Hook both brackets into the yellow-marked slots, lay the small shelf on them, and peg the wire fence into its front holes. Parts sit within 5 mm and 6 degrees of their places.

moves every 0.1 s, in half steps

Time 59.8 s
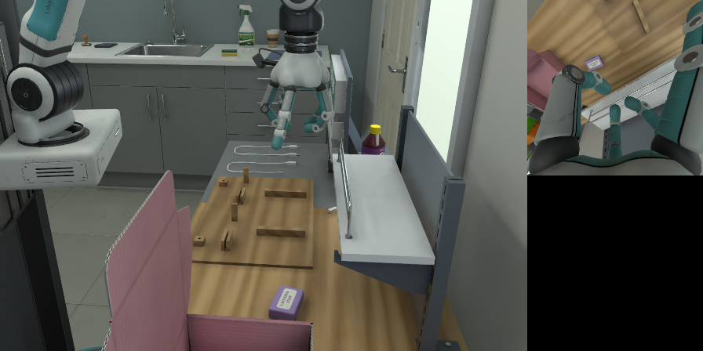C523 R514570470501600503600499491030t500477632i612464629m514518633r486518633l388464630e420476492

done
